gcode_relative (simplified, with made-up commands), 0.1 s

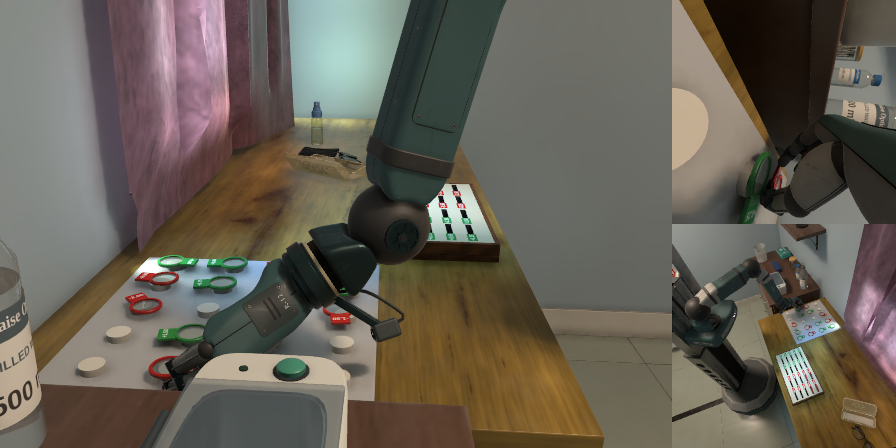R 498 485 21, 76 8 -64, -9 100 1, 20, tips 15 22 125, 15 71 125, 6 43 74. Base. Camera 85 833 354, 54 -77 -33, -82 -58 0

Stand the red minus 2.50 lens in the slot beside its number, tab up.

G91 G1 X0.2 Y-0.5 Z-0.2 A0.4 B-1.1 C0.2 S14.4
M100 (thumb) 0.0 1.6 0.0
M100 (index) 0.0 -2.3 0.0
